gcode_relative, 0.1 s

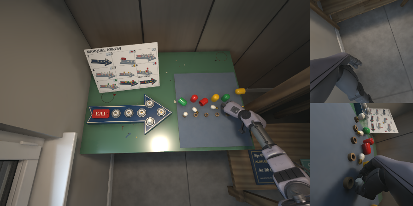R 389 -551 830, 36 -40 -84, 74 67 0, 19, tips 15 30 124, 22 63 125, 5 63 125, -11 40 62, -27 38 56. L -167 256 660, -79 -9 -61, -61 -3 79, 96, tips 15 12 123, 26 -105 124, 5 -106 125, -16 -106 122, -40 -102 103. Base. Camera 214 -15 1733, 35 -10 -93, -27 -96 0

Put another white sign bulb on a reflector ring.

T1 G91 G1 X-0.4 Y2.9 Z8.4 A1.2 B0.6 C-0.3 S4.2
T1 M100 (thumb) -0.1 -3.0 1.2
T1 M100 (index) 0.0 2.1 0.9
T1 M100 (middle) 0.0 0.8 0.9
T1 M100 (ring) 0.0 0.0 -1.5
